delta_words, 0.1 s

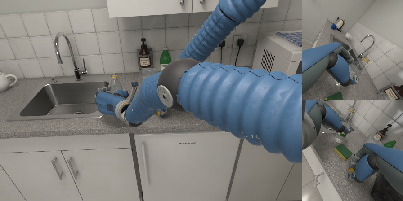R 4 619 842, -1 100 1, -46 -1 89, 20, tips 27 49 198, 42 92 200, 11 96 200, -19 66 96. L -220 529 908, 6 26 96, 100 0 -6, 57, tips 27 -31 198, 37 -113 200, 7 -114 199, -22 -110 194. Camera 648, -3 55 83, 100 6 0

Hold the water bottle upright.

R up 26 away 1 tipaway 0 close 15t501512497i499495499m500494498r500501496 L right 0 tipaway 0 close 15t501490498i500507498m500504499r500501500
